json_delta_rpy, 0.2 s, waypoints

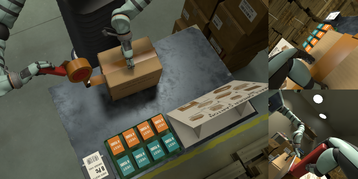R 394 -399 1159, 7 73 -68, 16 66 73, 16, tips 9 23 103, 18 51 104, 4 53 104. L 465 -86 1005, 1 0 -100, -98 22 -1, 65, tips 12 0 104, 18 -77 105, 4 -78 105. Base. Camera 947 -413 2092, -29 23 -93, 58 82 2

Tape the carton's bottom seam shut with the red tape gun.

{"right": {"position": {"x": 8.8, "y": 5.0, "z": 19.6}, "rotation": {"roll": -9.2, "pitch": 1.4, "yaw": -0.1}, "grip": 0.02, "thumb": {"thumb_x": 6.9, "thumb_y": 33.9, "thumb_z": -15.5}, "index": {"index_x": -1.0, "index_y": -19.8, "index_z": -9.8}, "middle": {"middle_x": -0.5, "middle_y": -10.9, "middle_z": -4.5}}, "left": {"position": {"x": -1.0, "y": 0.3, "z": -8.0}, "rotation": {"roll": -0.1, "pitch": 0.3, "yaw": 0.4}, "grip": 0.63, "thumb": {"thumb_x": 5.2, "thumb_y": -5.4, "thumb_z": 0.8}, "index": {"index_x": 0.2, "index_y": -0.2, "index_z": 0.3}, "middle": {"middle_x": 0.1, "middle_y": 0.7, "middle_z": 1.1}}}
